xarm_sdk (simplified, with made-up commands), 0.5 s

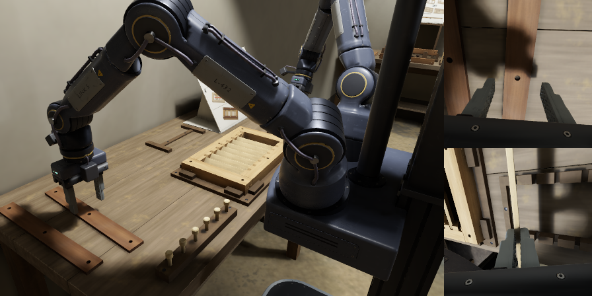R 312 -373 919, 0 45 -89, 0 -89 -45, 6. L 520 402 866, 0 0 -100, -6 -100 0, 60. Base. Camera -97 773 1338, 48 -76 -44, -84 -55 2
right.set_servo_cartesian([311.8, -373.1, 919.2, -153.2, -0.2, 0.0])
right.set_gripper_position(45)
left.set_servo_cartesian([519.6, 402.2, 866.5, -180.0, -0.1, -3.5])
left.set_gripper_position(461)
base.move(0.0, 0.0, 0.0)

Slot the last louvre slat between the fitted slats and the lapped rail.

right.set_servo_cartesian([322.1, -248.0, 913.8, -136.7, -0.3, 0.0])
right.set_gripper_position(0)
left.set_servo_cartesian([519.6, 402.3, 866.4, -180.0, -0.1, -3.5])
base.move(0.0, 0.1, 0.0)
